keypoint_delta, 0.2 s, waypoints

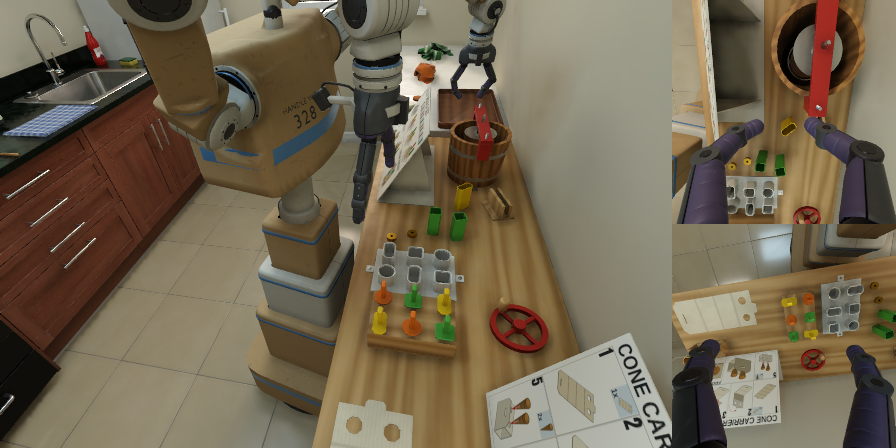R 40 307 447, 0 100 0, 39 0 92, 126, tips 0 -74 146, 0 74 147. L 366 416 1043, 5 98 17, 99 -3 -13, 41, tips 0 29 146, 0 -28 146. Base. Camera 760, -4 65 76, 100 6 0

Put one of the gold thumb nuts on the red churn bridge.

R500500500501500500501500500i500500500 L419514422494502492494501486i500500500 B500500500
